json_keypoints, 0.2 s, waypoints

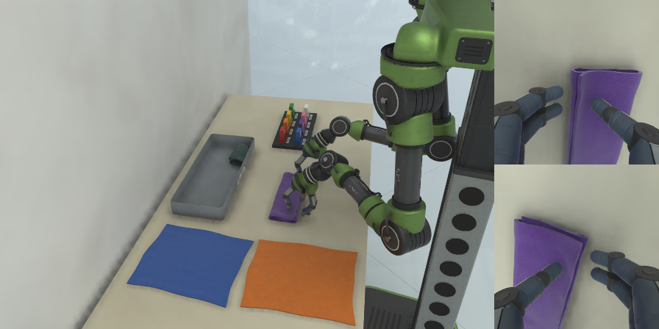R 422 -157 42, 17 9 -98, -87 -45 -19, 32, tips 0 -25 145, 12 24 146, -12 24 146. L 393 54 42, 19 2 -98, 97 12 19, 32, tips 0 25 145, 12 -24 146, -12 -24 146. Base. Camera 5 1274 1080, 36 -75 -55, -91 -40 -4
{"right": {"points": [401.4, -167.1, 160.2, 444.8, -144.8, 47.5, 399.0, -168.3, 37.4], "thumb": [0.0, -25.4, 145.2], "index": [11.5, 24.4, 146.1], "middle": [-11.5, 24.0, 146.4]}, "left": {"points": [370.2, 50.9, 159.6, 417.9, 57.0, 46.6, 367.4, 50.7, 36.9], "thumb": [0.0, 25.1, 145.4], "index": [11.5, -23.9, 146.4], "middle": [-11.5, -23.8, 146.4]}, "base": [0.0, 0.0, 0.000]}

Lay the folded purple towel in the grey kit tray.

{"right": {"points": [405.0, -164.2, 159.0, 449.4, -143.5, 45.9, 399.3, -166.7, 35.9], "thumb": [0.0, -27.4, 145.2], "index": [11.5, 26.3, 146.1], "middle": [-11.5, 25.9, 146.4]}, "left": {"points": [374.1, 50.2, 158.2, 422.7, 56.8, 45.3, 368.7, 49.8, 35.2], "thumb": [0.0, 27.0, 145.4], "index": [11.5, -25.9, 146.4], "middle": [-11.5, -25.7, 146.4]}, "base": [-0.1, 0.1, 0.000]}
